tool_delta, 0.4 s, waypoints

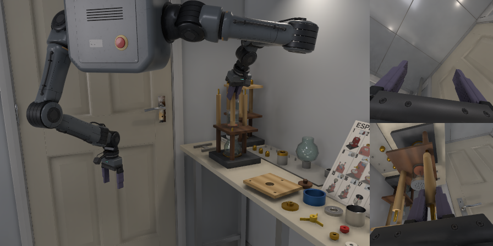R 206 231 1518, -19 87 46, -92 0 -38, 21. L -338 611 1473, 0 100 0, -74 0 67, 94. Base. Camera 1357, 0 22 97, 100 2 0

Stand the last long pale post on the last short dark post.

R504500507500500500479 L500500500 B500500500
